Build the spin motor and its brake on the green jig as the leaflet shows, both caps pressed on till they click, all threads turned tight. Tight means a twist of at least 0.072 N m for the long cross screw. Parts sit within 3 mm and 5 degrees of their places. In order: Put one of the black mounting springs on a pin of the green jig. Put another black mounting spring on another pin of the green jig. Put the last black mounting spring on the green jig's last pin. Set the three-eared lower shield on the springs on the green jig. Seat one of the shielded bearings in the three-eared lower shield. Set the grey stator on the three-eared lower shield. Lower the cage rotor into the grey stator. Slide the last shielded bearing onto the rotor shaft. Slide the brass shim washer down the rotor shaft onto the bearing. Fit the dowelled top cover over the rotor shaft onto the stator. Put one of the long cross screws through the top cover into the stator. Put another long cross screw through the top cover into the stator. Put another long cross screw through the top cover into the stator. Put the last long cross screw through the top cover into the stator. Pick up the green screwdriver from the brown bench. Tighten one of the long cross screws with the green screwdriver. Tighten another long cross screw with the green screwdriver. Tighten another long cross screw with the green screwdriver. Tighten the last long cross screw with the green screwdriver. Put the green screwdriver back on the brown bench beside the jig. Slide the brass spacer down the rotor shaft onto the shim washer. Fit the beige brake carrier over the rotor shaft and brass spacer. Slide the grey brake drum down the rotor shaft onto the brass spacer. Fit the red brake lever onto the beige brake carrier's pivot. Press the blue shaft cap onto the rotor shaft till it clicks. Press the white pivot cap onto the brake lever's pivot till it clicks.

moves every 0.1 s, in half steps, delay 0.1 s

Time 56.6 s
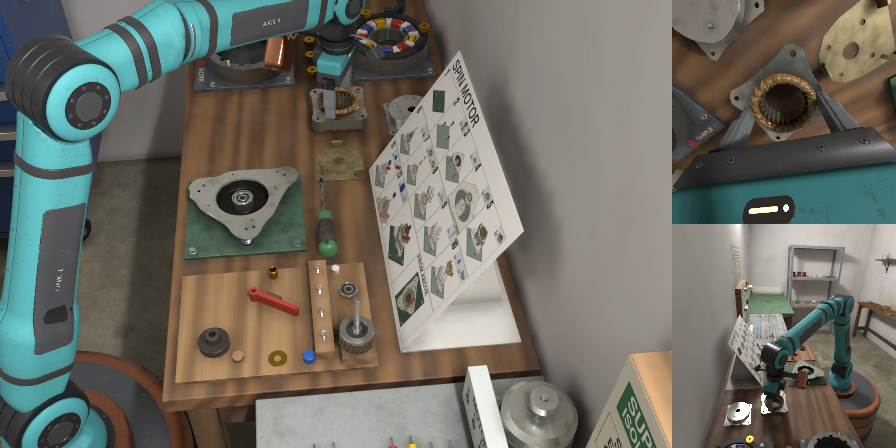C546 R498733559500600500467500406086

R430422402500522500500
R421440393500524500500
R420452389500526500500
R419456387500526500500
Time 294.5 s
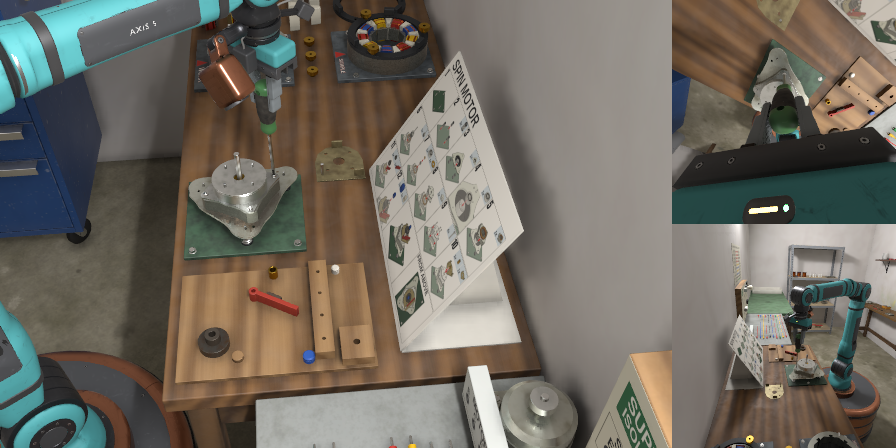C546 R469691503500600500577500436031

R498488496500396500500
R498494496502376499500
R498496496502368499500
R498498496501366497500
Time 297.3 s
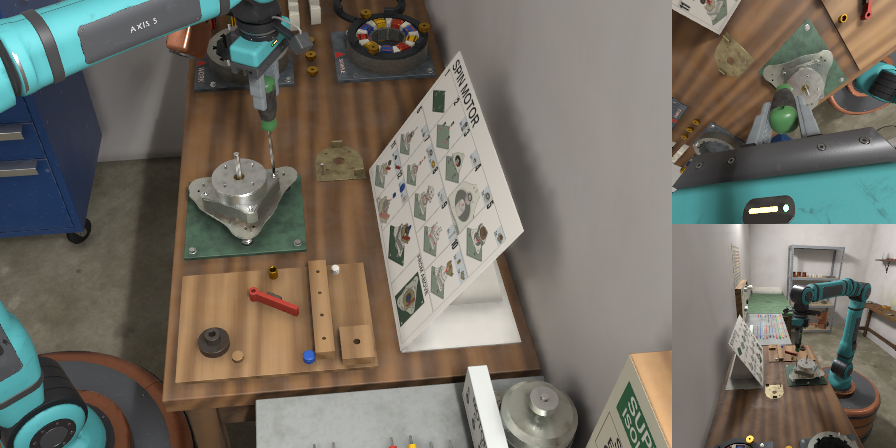C546 R469689503500600500457500410031

hold
R498502496500516500500
R498508496500536500500
R498508496500572500500
R499504498500602500500
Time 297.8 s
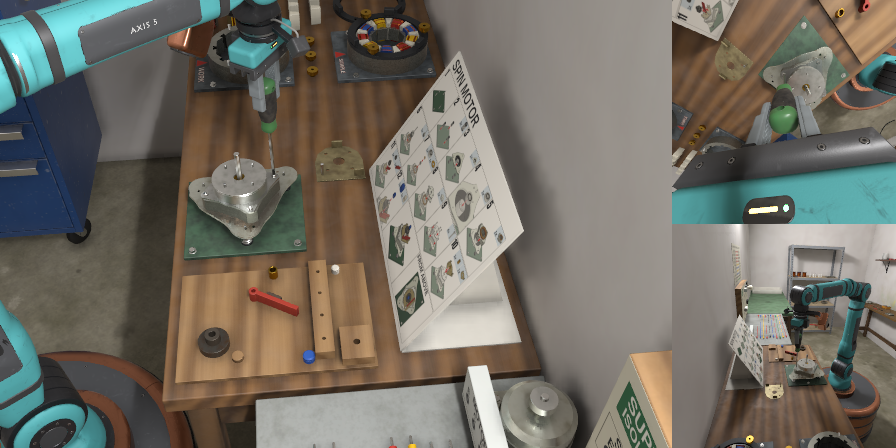C546 R469690503500600500446500416031

R498500496498624501500
R500500496498632501500
R498500496498636501500
R498498496498636501500
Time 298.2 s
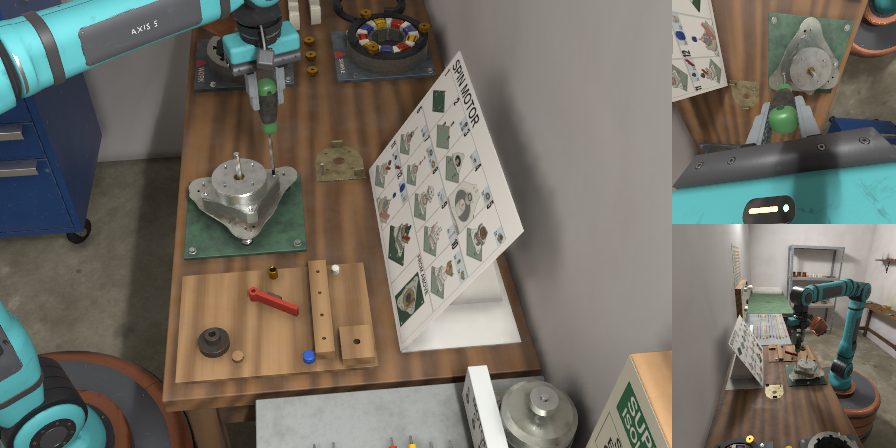C546 R470691503500600501404500471031

R498498496498636501500
R498498495498636501500
R498498495498636501500
R498498495498636501500
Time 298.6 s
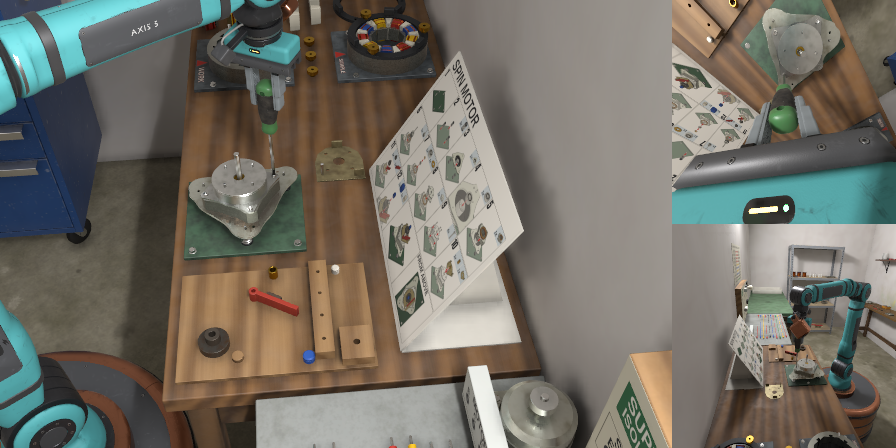C546 R470691503500600501413500549031

R497498497498636501500
R497498497498638501500
R497498497498636501500
R497498497498636501500
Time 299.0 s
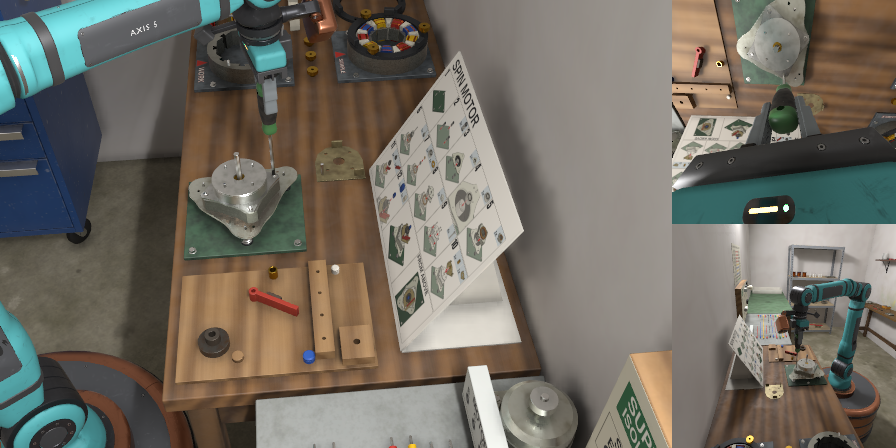C546 R470691502500600500476500597031

R497498497498636501500
R495498498498636501500
R495498498498636501500
R495498498498636501500
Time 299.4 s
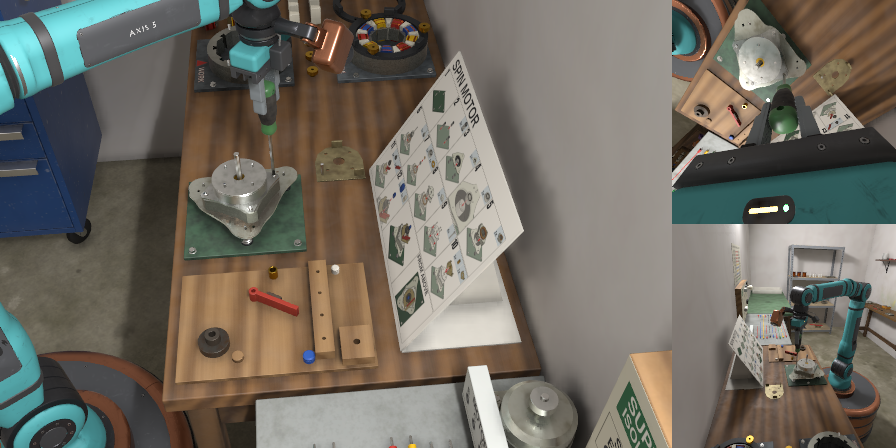C546 R469691502500600500554500584031

R497498499499636503500
R497498499499636503500
R497498499499636503500
R498498501498636501500
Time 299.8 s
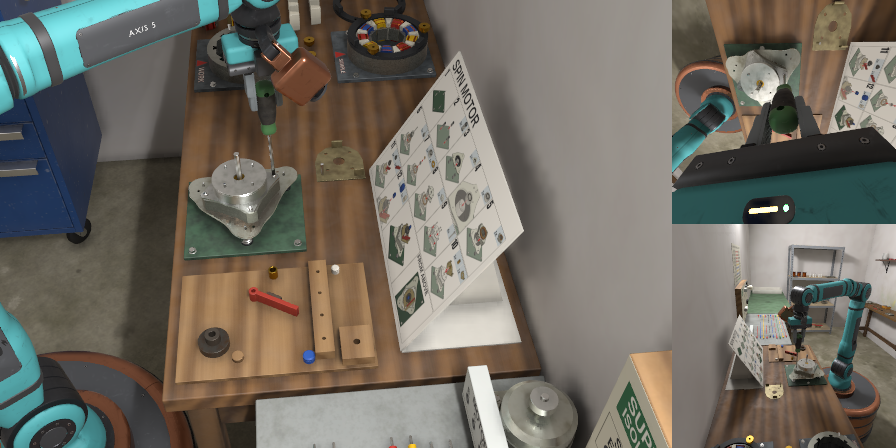C546 R469691502500600500598500519031

R498498501498636501500
R498498501498628501500
R497498499500592500500
hold
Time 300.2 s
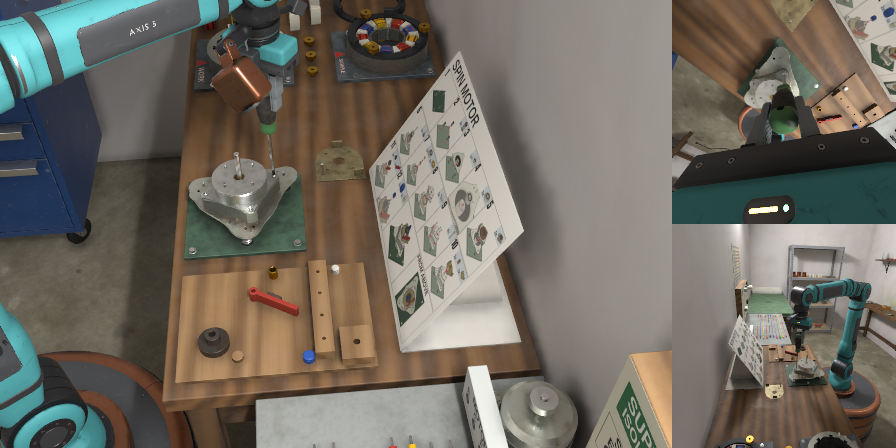C546 R469691503500600500583500445031

R499498498500516500500
R499498498
hold
hold
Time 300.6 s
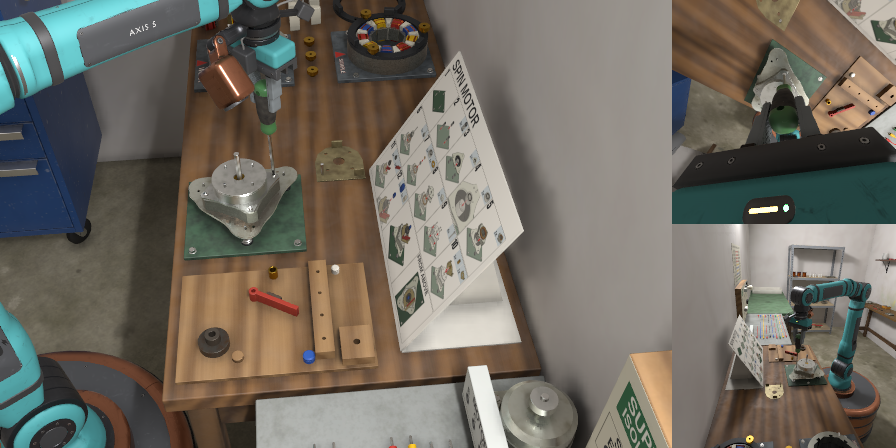C546 R469691503500600500576500434031

R499490498500484500500
R499482498500464500500
R499482498500428500500
R498488496500398500500
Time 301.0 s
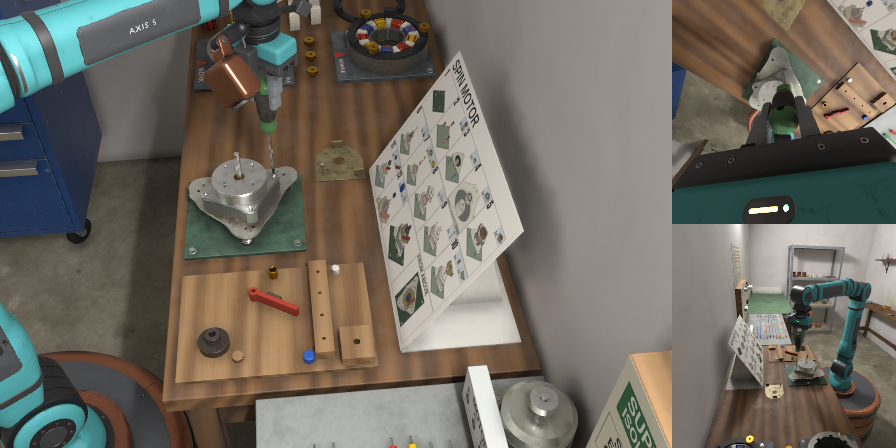C546 R469689503500600500583500445031

R498494496500376500500
R498498496499368498500
R499498498501366497500
R499498498502364499500
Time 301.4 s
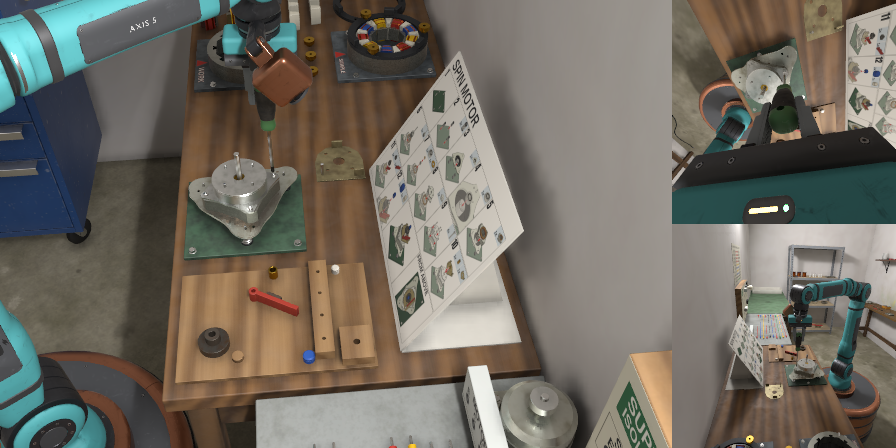C546 R469689502499600500599501513031

R499498498502364499500
R499498498500364500500
R499498498502364499500
R499498498502364499500
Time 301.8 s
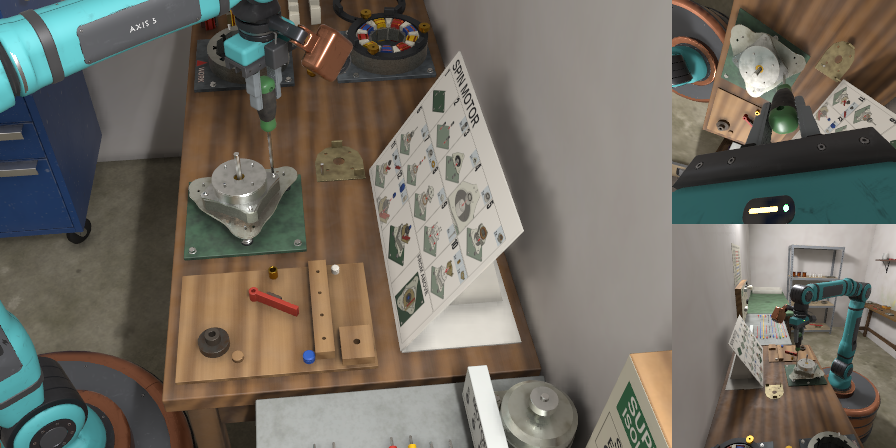C546 R469689502500600500559501581031

R499498498502364499500
R499498498500364500500
R500498500500364500500
R500498500500364500500
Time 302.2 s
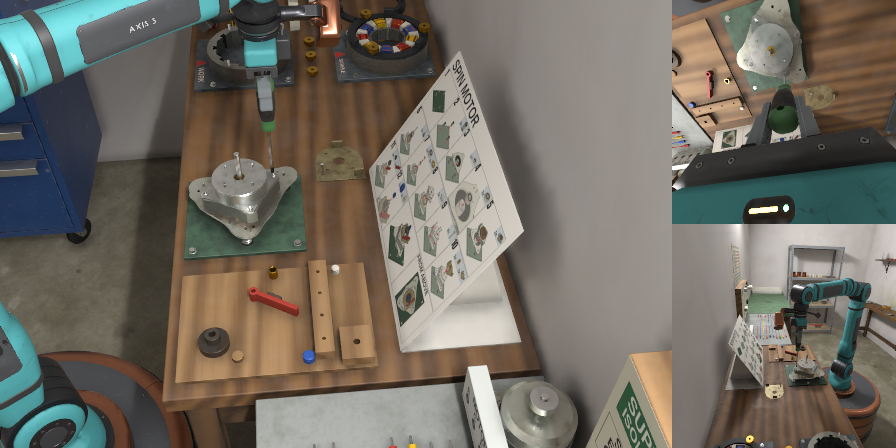C546 R469689502500600499483500598031

R500498500502364499500
R499498498503364501500
R499498498501364502500
R498498501500364500500
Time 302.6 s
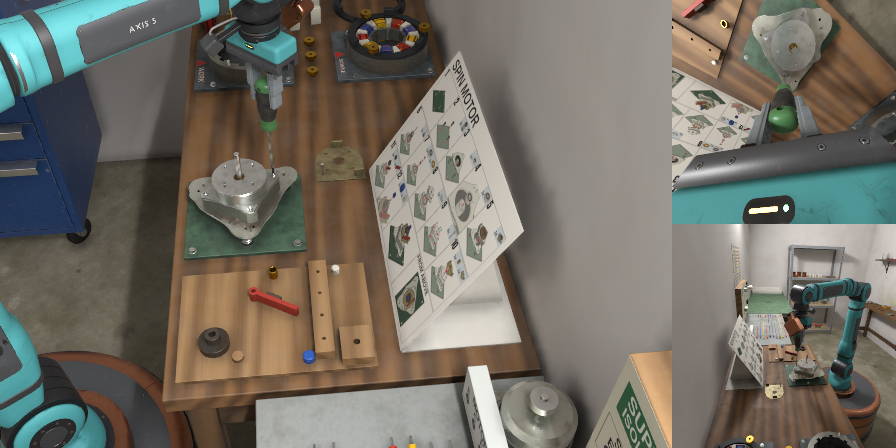C546 R469689502500600500417500555031

R498498501500364500500
R498498501500364500500
R497498499500364500500
R497498499500364500500
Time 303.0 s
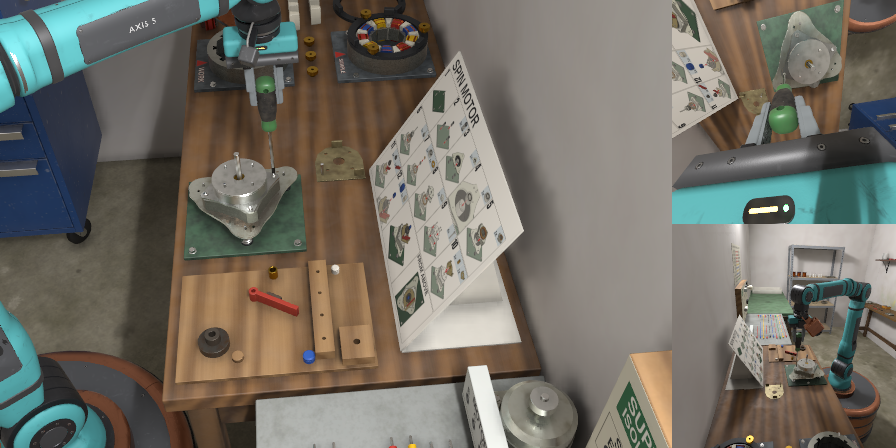C546 R469689503500600500402501478031

R497498499498364501500
R497498499498372501500
R497498499498408501500
hold
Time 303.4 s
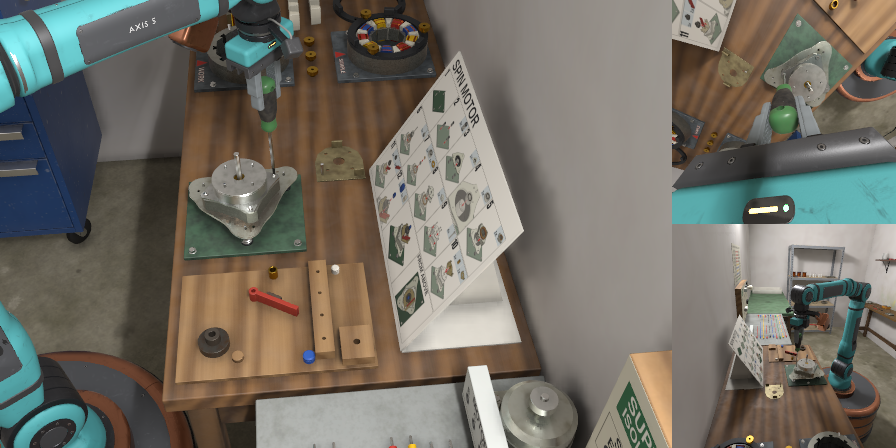C546 R469690503500600500446500416031

hold
hold
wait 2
R498498501
R498500501500502500500
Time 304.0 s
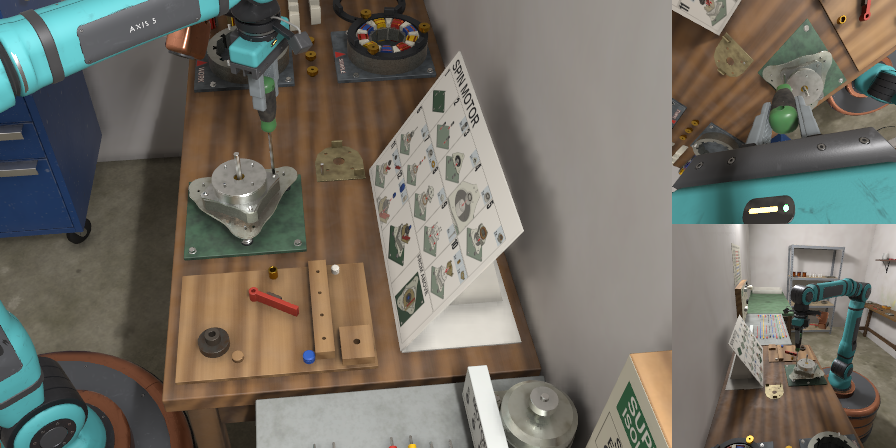C546 R469689503500600500457500410031

R498504501500514500500
R500508500500534500500
R499508498500570500500
R499504498502602499500
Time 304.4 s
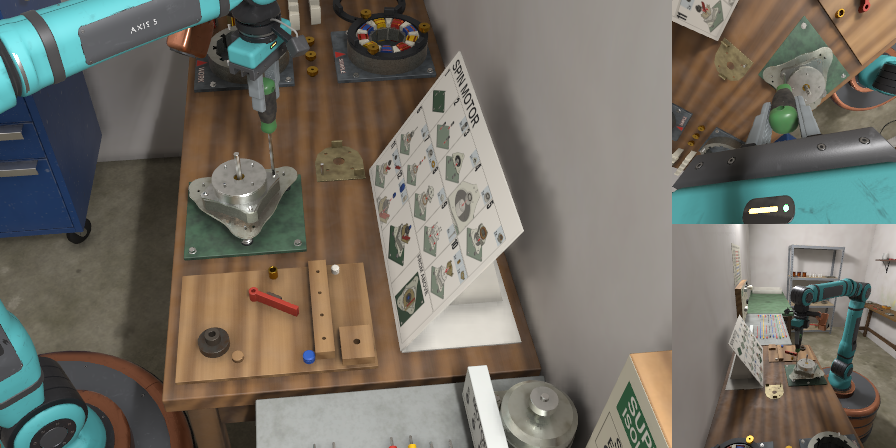C546 R469691503500600500447500415031

R499500498500624500500
R499500498500634500500
R499500498500636500500
R498500496500636500500
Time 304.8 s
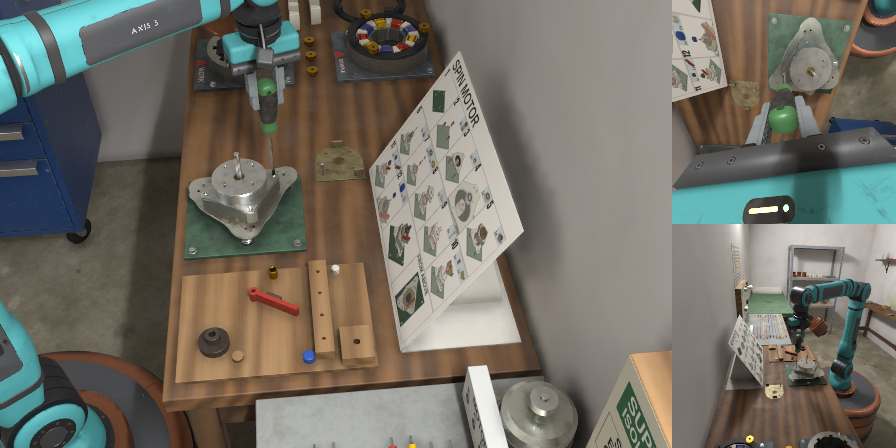C546 R469691503500600500404500472031

R498500496500636500500
R498500496500636500500
R498500496500636500500
R497500497500636500500
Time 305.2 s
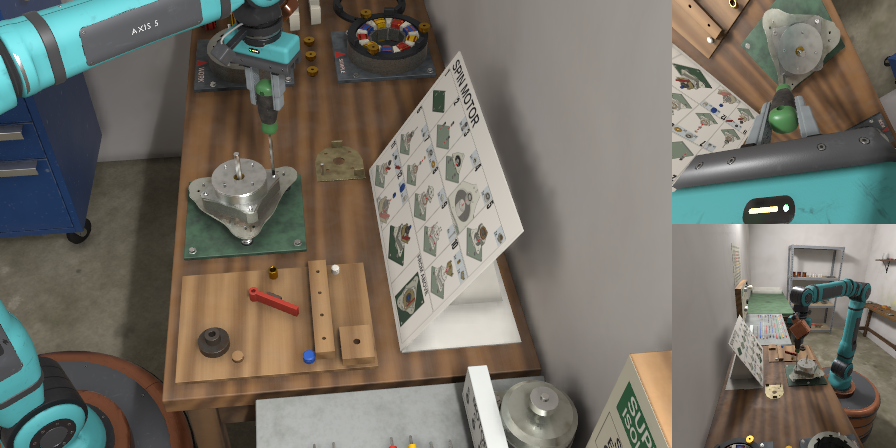C546 R470691503500600500413500550031

R497500497500636500500
R497500497500636500500
R497500497500636500500
R497500497500636500500
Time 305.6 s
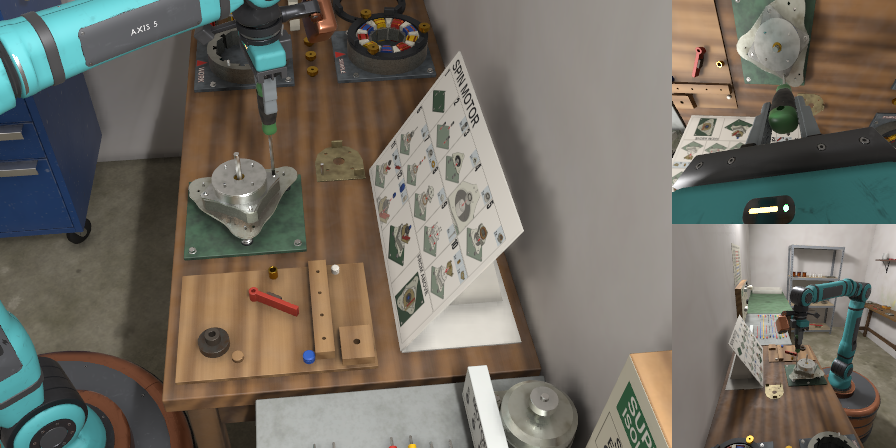C546 R470691503500600500476500597031

R495500498500636500500
R496500500500636500500
R496500500501636502500
R496500500501636502500
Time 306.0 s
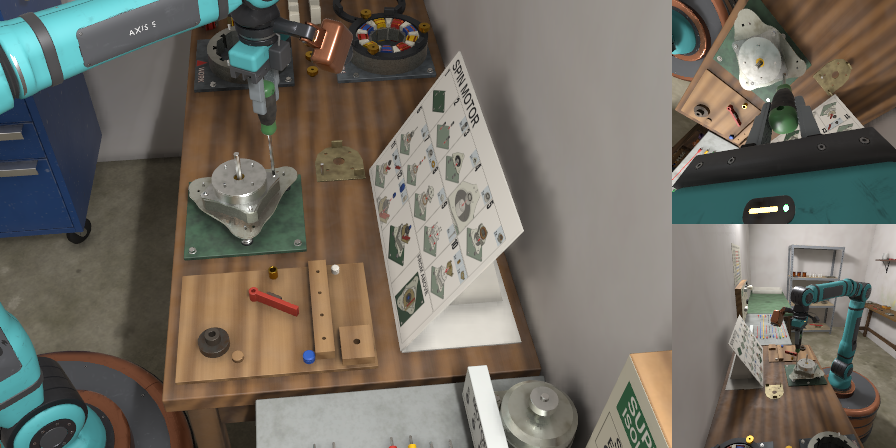C546 R469691502500600500554500584031

R497500499501636502500
R496500502501636502500
R496500502501636502500
R496500502501636502500
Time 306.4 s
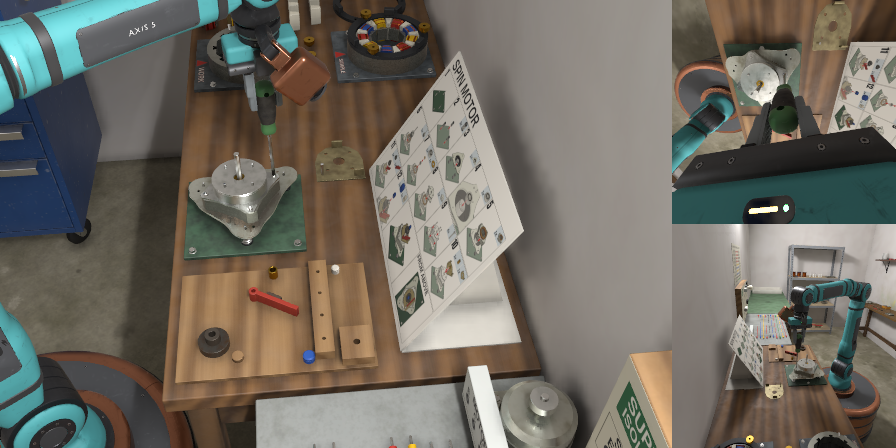C546 R469691503500600500598500519031

R498500501501636502500
R498500501501628502500
R498500501501592502500
hold
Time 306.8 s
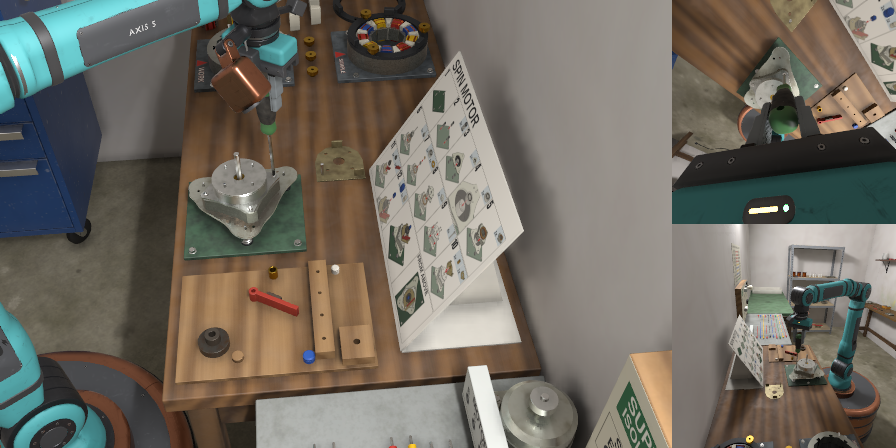C546 R469691503500600500583500445031

hold
hold
hold
hold
R497490499500484500500
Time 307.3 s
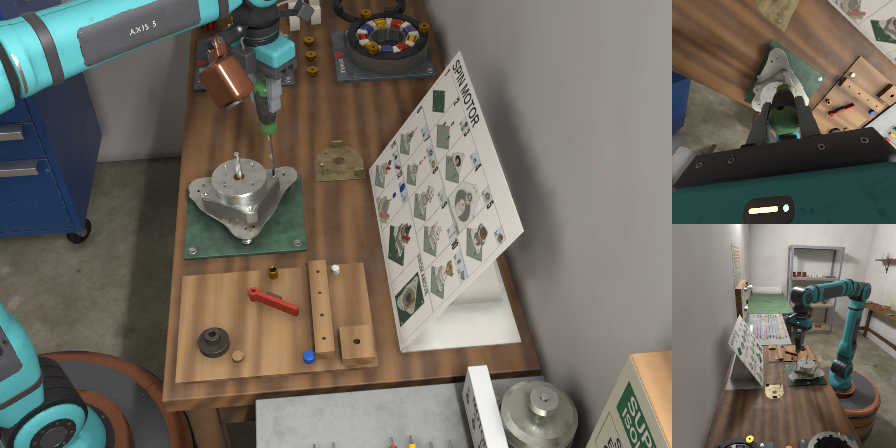C546 R469691503500600500575500434031

R497482499500464500500
R499482498500428500500
R499488498500396500500
R499496498500374500500
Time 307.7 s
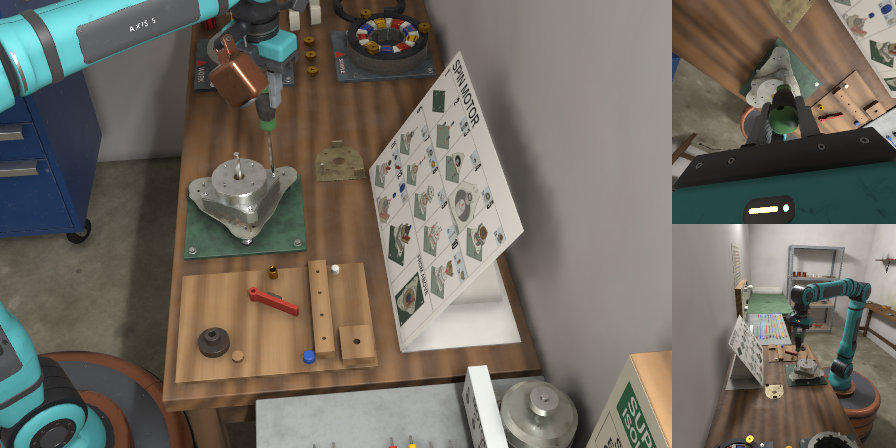C546 R469689503500600500590500456031

R498498496502366499500
R498498496502366499500
R498496496502364499500
R499496498500364500500
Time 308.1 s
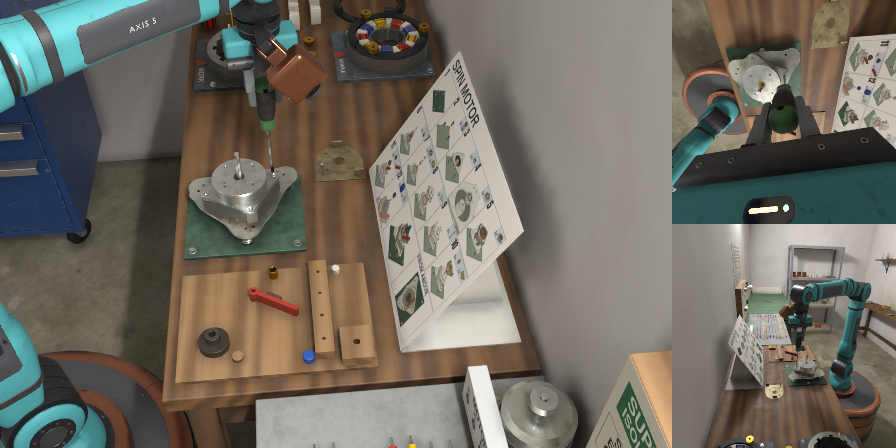C546 R469689503499600500595501533031

R499498498500364500500
R499498498502364499500
R499498498502364499500
R501498497502364499500
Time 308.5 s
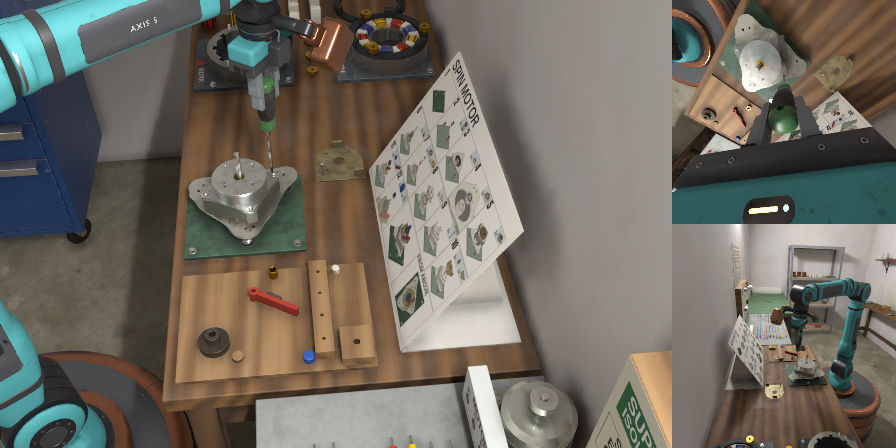C546 R469689503499600500542501591031

R502498499502364499500
R500498500502364499500
R500498500502364499500
R497498499500364500500
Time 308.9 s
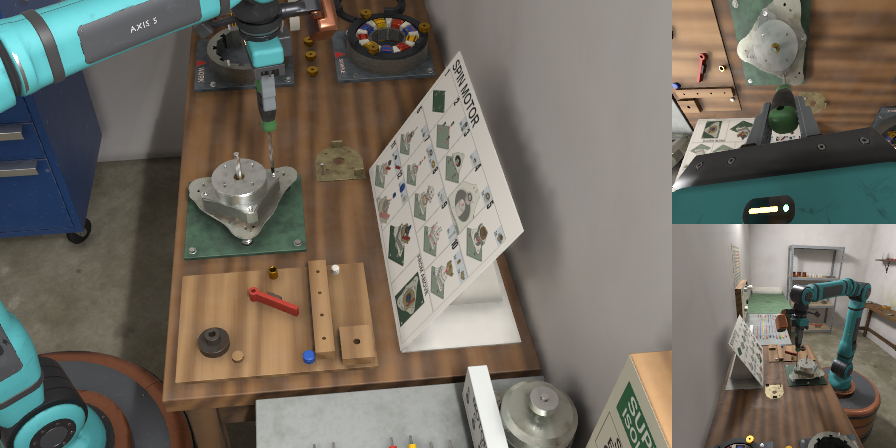C546 R469689503500600500463500593031

R499498498500364500500
R498498501501364502500
R500498500501364502500
R498498501501364502500
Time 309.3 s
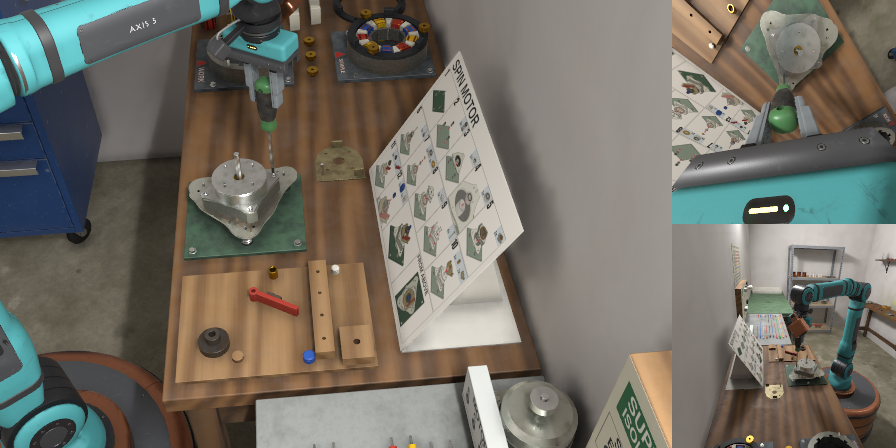C546 R469689503500600500407500537031

R497498499500364500500
R497498499500364500500
R497498499500364500500
R497498499500364500500
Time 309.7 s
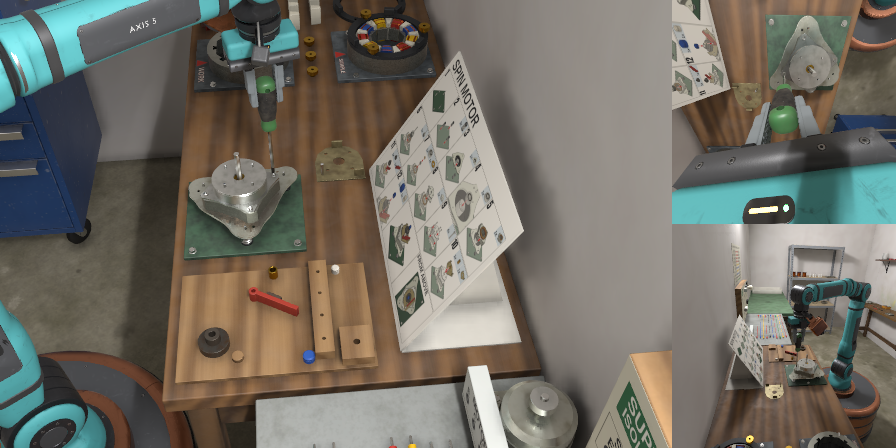C546 R469690503500600500409500459031

R497498499500372500500
R497498499500410500500
R499498498498452501500
hold
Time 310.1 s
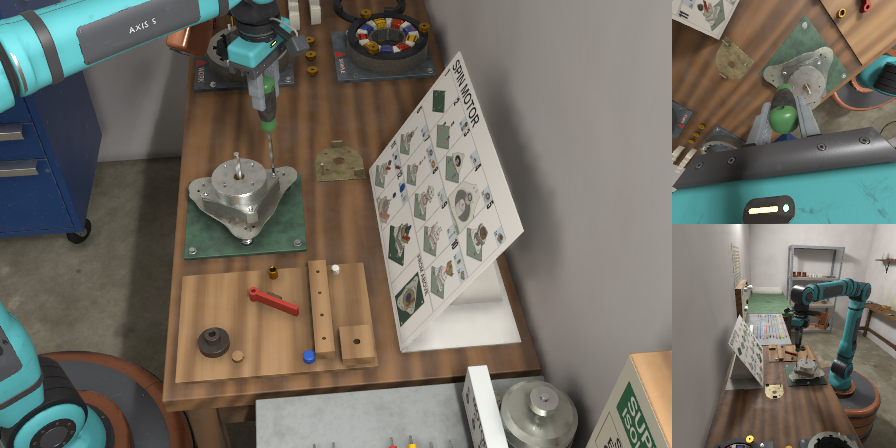C546 R469690503500600501454500411031

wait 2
R497496499
hold
R497498499500502500500
R499504498500516500500
R499508498500536500500
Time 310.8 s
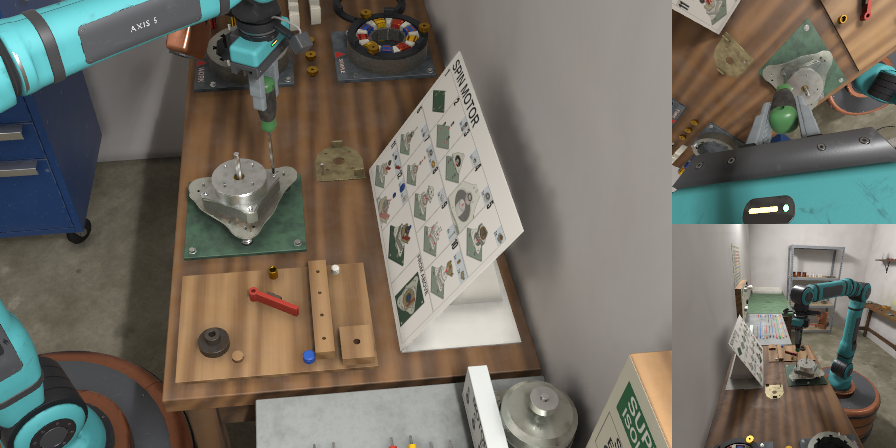C546 R469690503500600500457500410031

R500508500502570499500
R500504500502602499500
R499500498500624500500
R499500498500632500500
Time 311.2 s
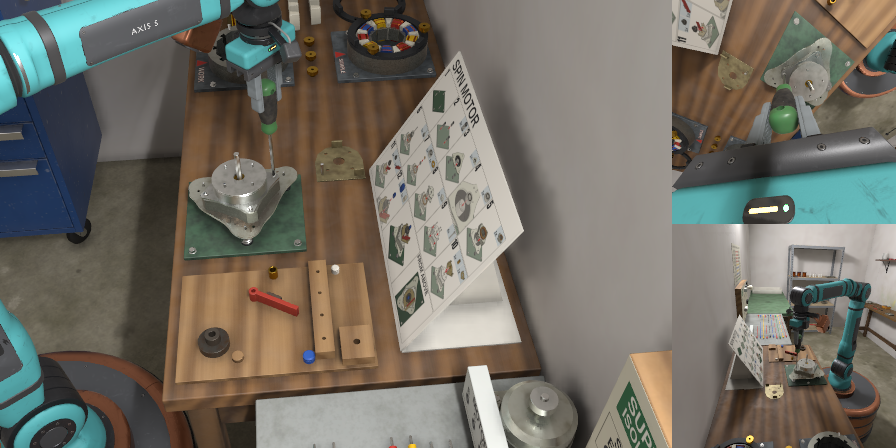C546 R469691503500600500429500430031

R498500496500636500500
R498500496500636500500
R498500496500636500500
R498500496500636500500
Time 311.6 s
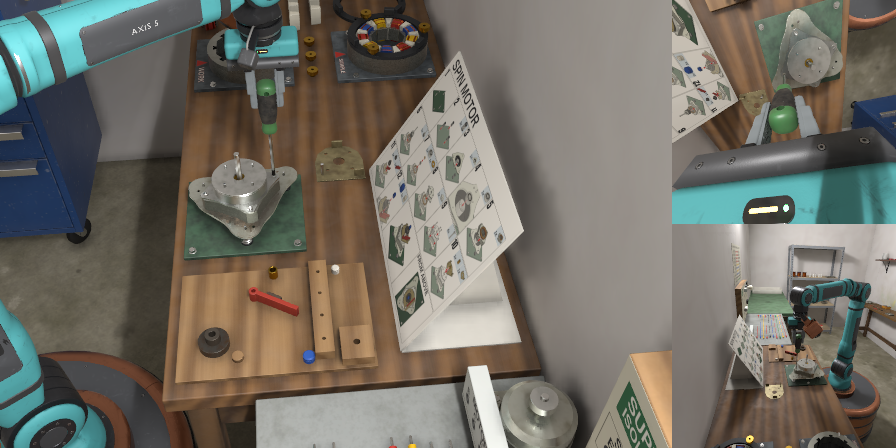C546 R470691503500600500400500502031

R497500497500636500500
R497500497500636500500
R497500497500636500500
R497500497500636500500
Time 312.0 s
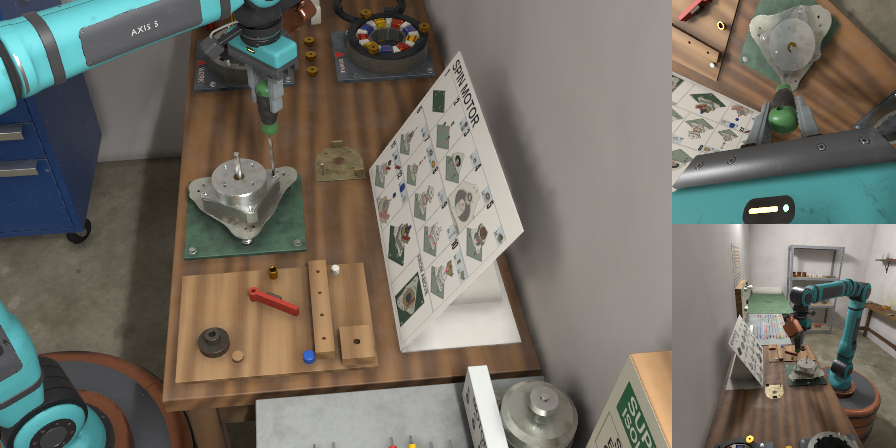C546 R470691503500600500432500573031

R497500497500636500500
R496500500500636500500
R496500500501636502500
R496500500501636502500
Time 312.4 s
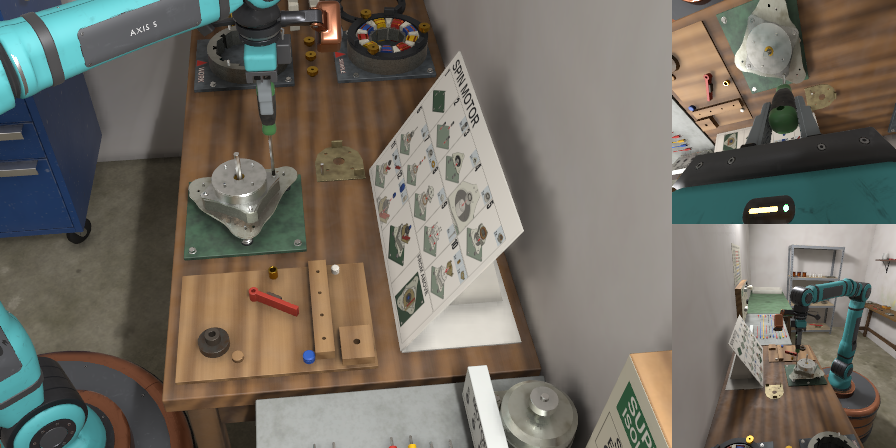C546 R469691503500600500506500600031

R496500500501636502500
R496500500501636502500
R496500502501636502500
R496500502501636502500
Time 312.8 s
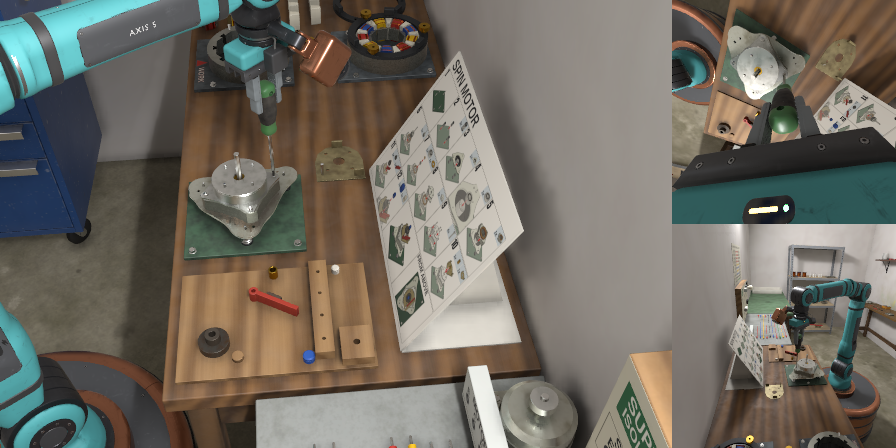C546 R469691502500600500576500565031

R496500502501636502500
R498500501500636500500
R498500501500636500500
R498500501500628500500
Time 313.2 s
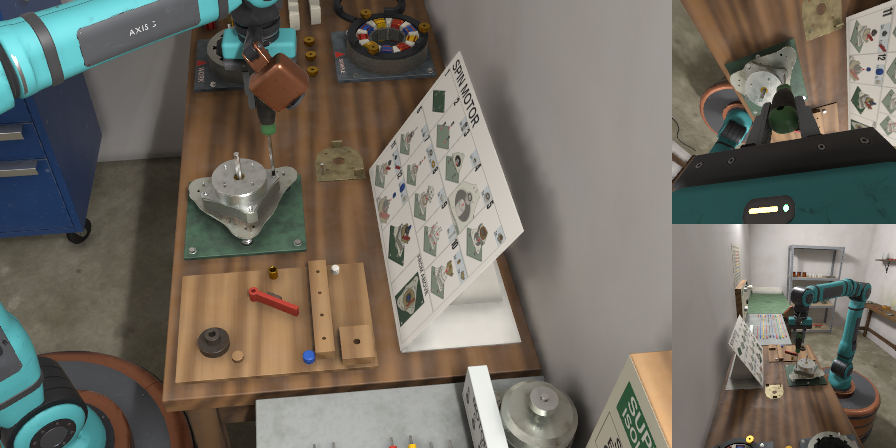C546 R469691503500600500599500489031

R498500501501592502500
hold
hold
hold
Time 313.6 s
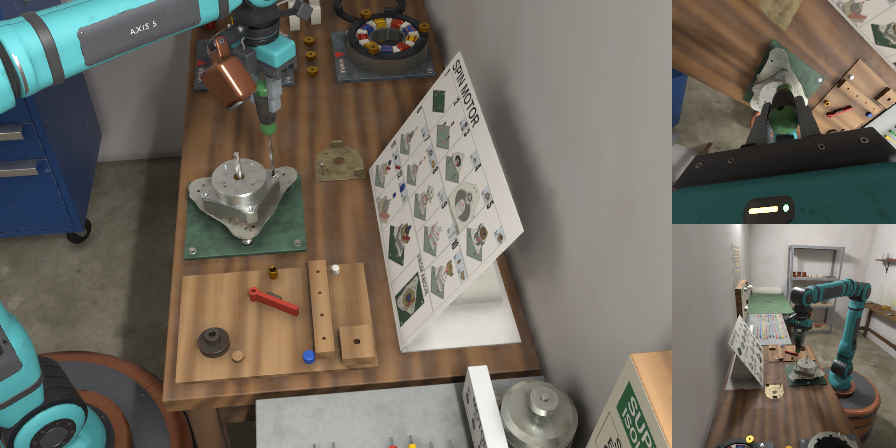C546 R469691503500600499576500436031

R497500499502500499500
hold
hold
hold
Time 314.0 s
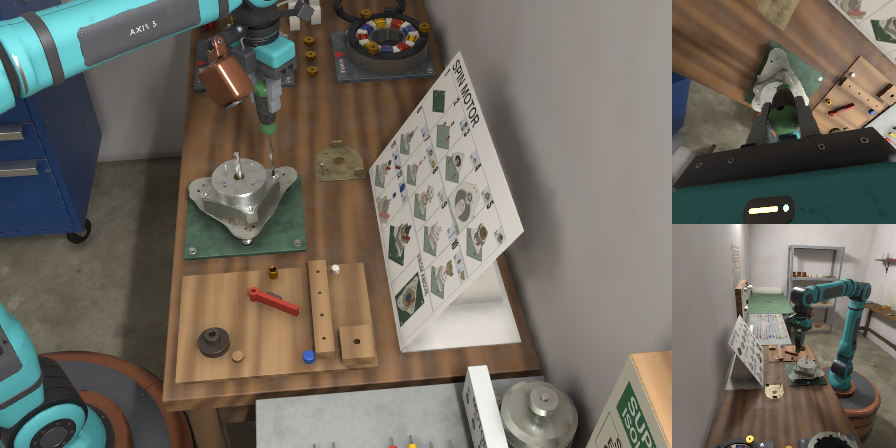C546 R469691503500600500575500434031

R500490500500484500500
R500482500500464500500
R499482498500426500500
R497488497502396499500
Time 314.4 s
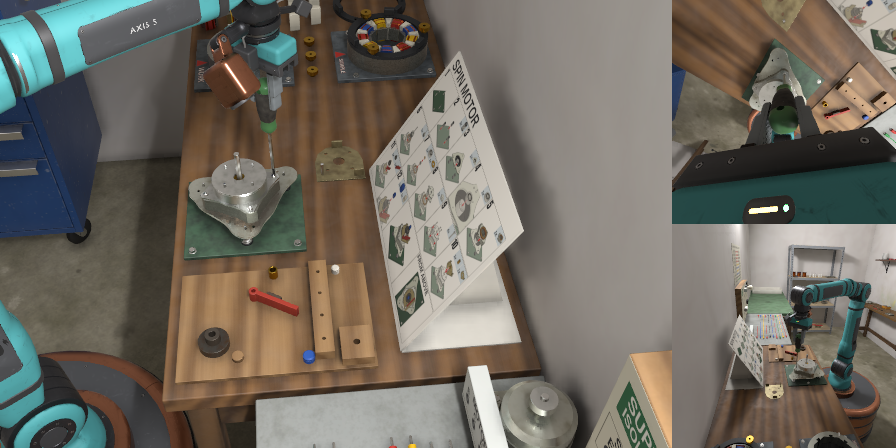C546 R469690503500600500583500444031

R497494497502374499500
R498496496500368500500
R498498496500366500500
R501498497500364500500
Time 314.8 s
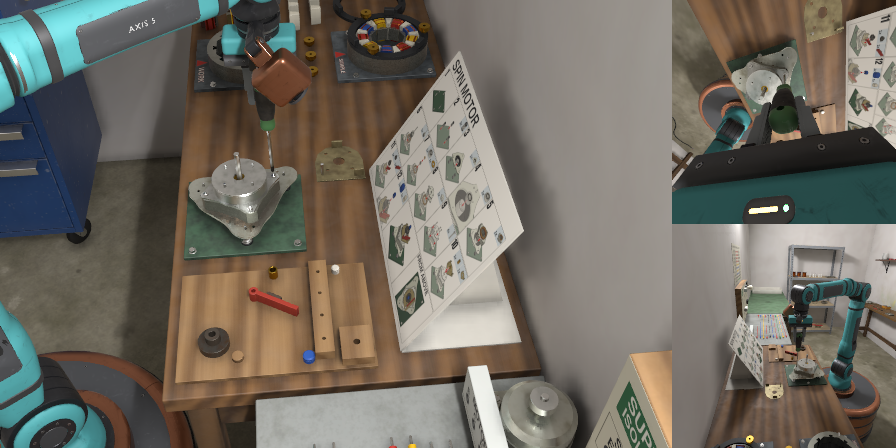C546 R469689503500600500599500513031

R499498498502364499500
R499498498502364499500
R499498498502364499500
R501498497502364499500
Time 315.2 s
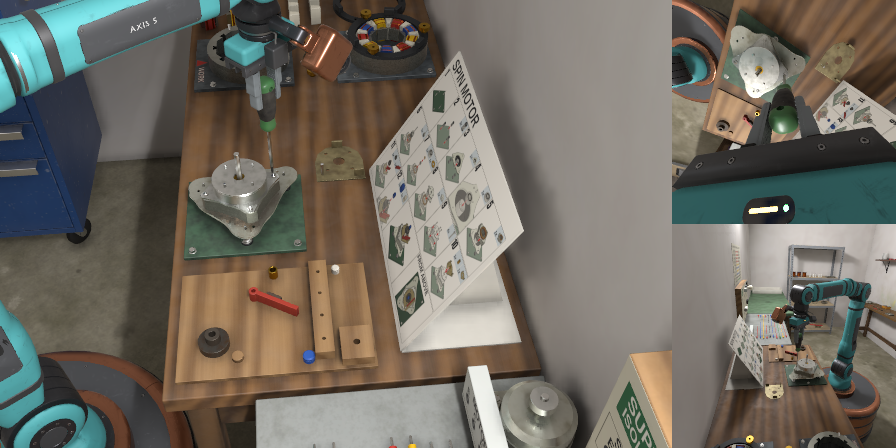C546 R469689503499600500559501581031

R501498497502364499500
R499498498502364499500
R500498500502364499500
R500498500500364500500
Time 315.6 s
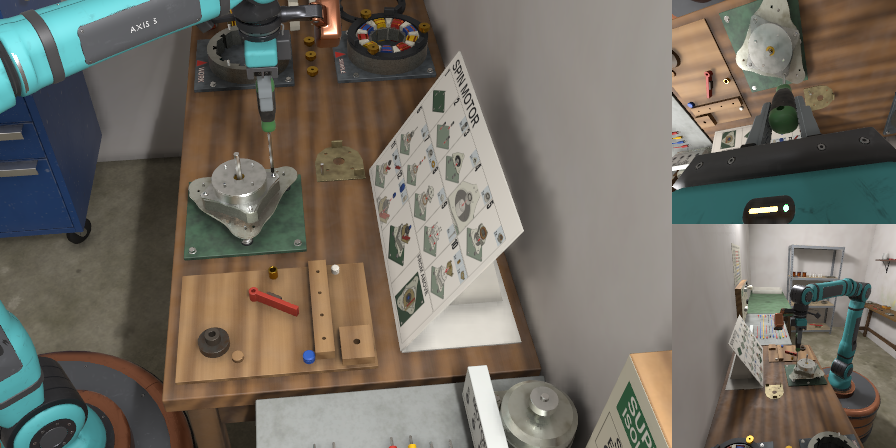C546 R469689503500600500483500598031

R500498500500364500500
R500498500500364500500
R498498501501364502500
R497498499501364502500
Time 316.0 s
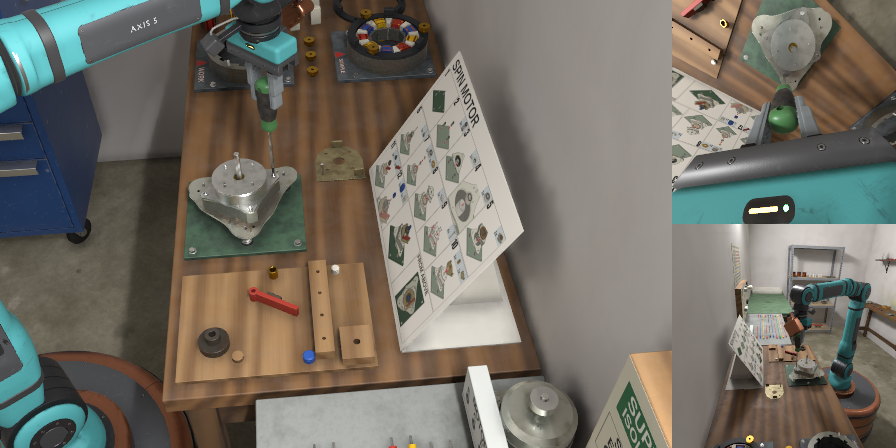C546 R470690503500600500417500555031

R497498499501364502500
R497498499500364500500
R498498501500364500500
R498498501500364500500
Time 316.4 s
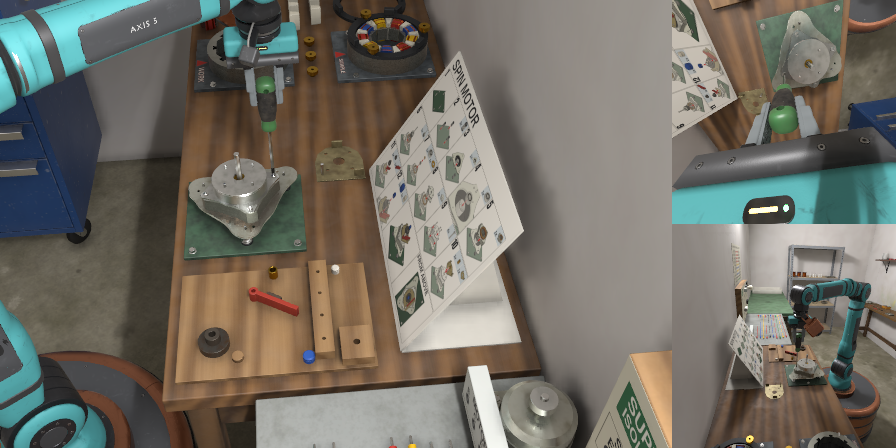C546 R469690503500600500402500478031

R497498499500364500500
R497498499500372500500
R497498499500408500500
hold
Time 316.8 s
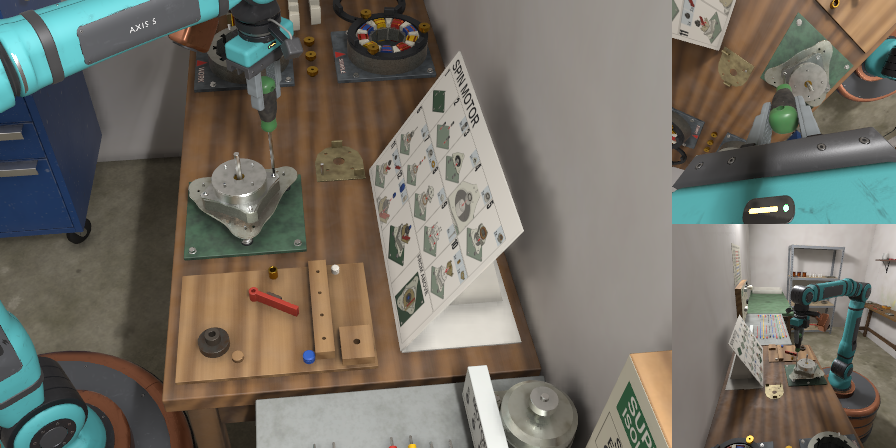C546 R469690503500600500446501416031

hold
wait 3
R498496496
R498498495500502500500
R498504495500514500500
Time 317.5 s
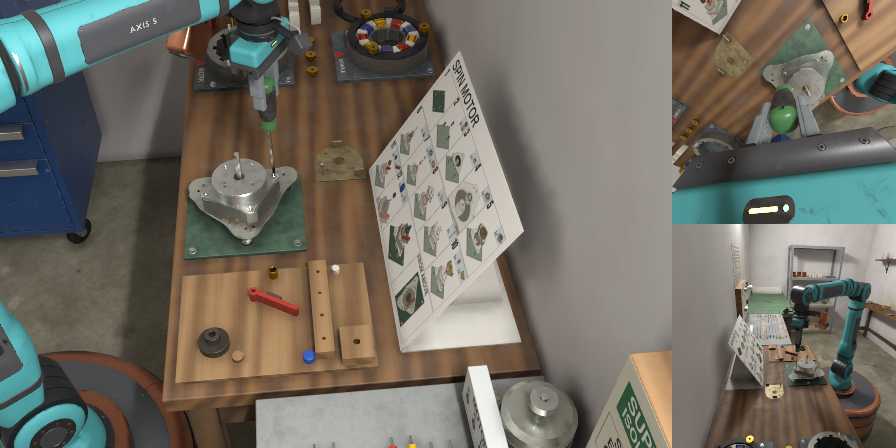C546 R469690503500600500457500410031

R498508496500534500500
R499508498500570500500
R499504498500604500500
R498500496498626501500
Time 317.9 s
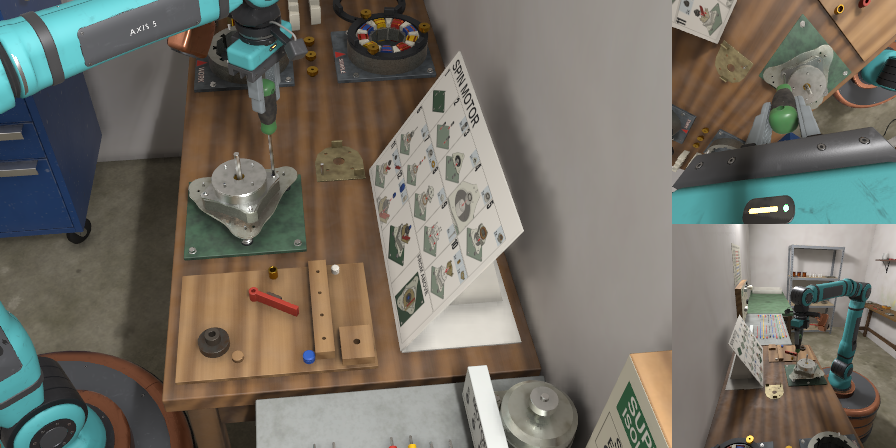C546 R469691503500600500442500419031

R498500496498634501500
R500500496498634501500
R498500496498636501500
R498500495498636501500
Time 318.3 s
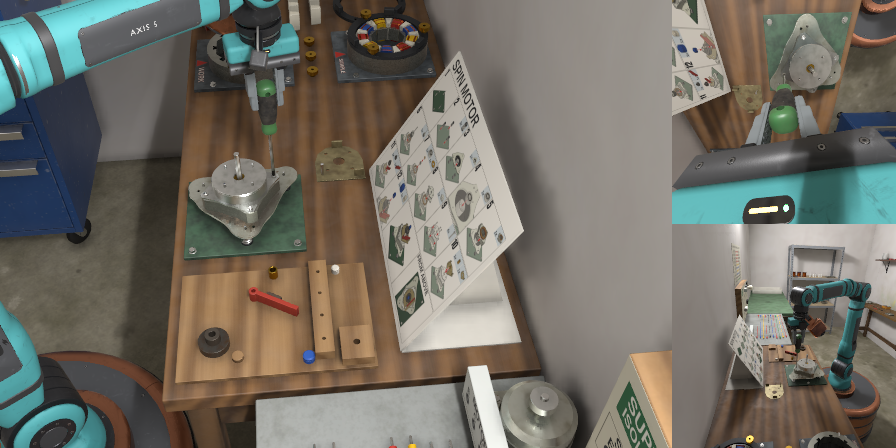C546 R469691503500600500402500481031

R498500495498636501500
R498500495498636501500
R498500495498636501500
R496500495498636501500
